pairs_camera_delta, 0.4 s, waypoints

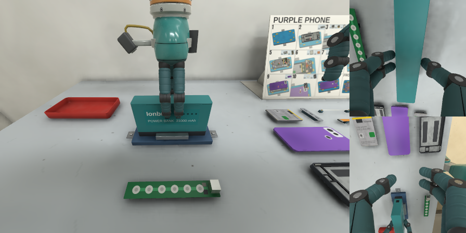R 265 -56 171, -2 79 62, 1 62 -79, 38, tips 0 -28 145, 12 27 146, -12 27 146. L -5 -27 259, 1 81 58, -1 -58 81, 43, tips 0 31 146, 12 -29 147, -12 -29 147. Base. Head 0 38. Camera 237, 0 -79 -62

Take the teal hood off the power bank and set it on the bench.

R: position x=+0 y=+0 z=+0 rotation rx=-0.1 ry=+0.0 rz=+0.1 grip=+1 thumb thumb_x=+0 thumb_y=+0 thumb_z=+0 index index_x=+0 index_y=+0 index_z=+0 middle middle_x=+0 middle_y=+0 middle_z=+0 | L: position x=+1 y=+6 z=+4 rotation rx=+0.0 ry=+0.0 rz=+0.0 grip=-11 thumb thumb_x=+0 thumb_y=-4 thumb_z=-1 index index_x=+0 index_y=+8 index_z=+0 middle middle_x=+0 middle_y=+8 middle_z=+0 | base forward=+0 left=+0 turn_left=+0.0
